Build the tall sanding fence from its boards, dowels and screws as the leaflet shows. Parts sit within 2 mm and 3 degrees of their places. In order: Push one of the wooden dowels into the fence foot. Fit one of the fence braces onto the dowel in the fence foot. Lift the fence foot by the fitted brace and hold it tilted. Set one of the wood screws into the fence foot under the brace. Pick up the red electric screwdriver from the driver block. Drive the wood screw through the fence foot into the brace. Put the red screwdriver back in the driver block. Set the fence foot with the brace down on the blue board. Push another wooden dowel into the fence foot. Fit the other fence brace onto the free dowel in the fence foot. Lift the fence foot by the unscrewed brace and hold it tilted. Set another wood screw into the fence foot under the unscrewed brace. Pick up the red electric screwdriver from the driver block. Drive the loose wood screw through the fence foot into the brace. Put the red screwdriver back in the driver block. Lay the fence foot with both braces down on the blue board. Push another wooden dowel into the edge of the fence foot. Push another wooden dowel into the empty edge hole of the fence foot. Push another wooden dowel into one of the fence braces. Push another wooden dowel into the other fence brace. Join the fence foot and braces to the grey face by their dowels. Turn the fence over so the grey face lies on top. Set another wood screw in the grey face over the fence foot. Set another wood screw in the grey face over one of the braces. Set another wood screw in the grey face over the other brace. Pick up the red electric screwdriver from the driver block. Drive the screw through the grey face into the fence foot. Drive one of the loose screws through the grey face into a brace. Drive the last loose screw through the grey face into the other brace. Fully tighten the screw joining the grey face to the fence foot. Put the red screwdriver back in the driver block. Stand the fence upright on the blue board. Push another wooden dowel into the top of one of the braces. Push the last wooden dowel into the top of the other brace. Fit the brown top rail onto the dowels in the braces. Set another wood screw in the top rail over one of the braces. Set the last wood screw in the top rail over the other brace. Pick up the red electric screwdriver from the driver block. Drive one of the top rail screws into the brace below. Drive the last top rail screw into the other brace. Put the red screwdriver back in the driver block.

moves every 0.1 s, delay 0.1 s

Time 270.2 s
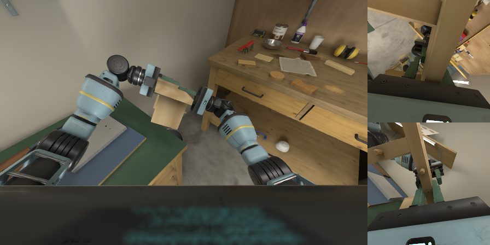C550 R493585362408461504536420548018e565605285 L491585362592539496536421550037e415586296 E500550

L500500499500500500470
hold
hold
hold
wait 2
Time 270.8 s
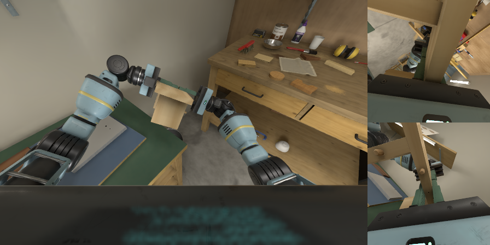C550 R493585362408461504536420548018e565605285 L491585362592539496536421550018e415586296 E500550

hold
L501499500
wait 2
L500499499
hold
